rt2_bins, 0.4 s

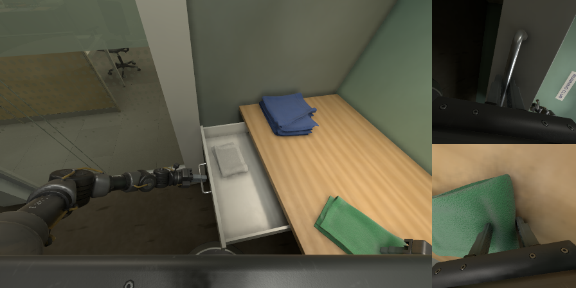R 152 -576 869, 15 15 -98, -66 -72 -21, 47. L 487 62 759, 17 -91 -37, 7 -36 93, 12. Base. Head 0 52. Camera 125 0 1496, 62 0 -78, 0 -100 0

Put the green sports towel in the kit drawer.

0 130 131 129 135 122 128 174 128 128 128 128 128 128 255 128 128 128 128 128
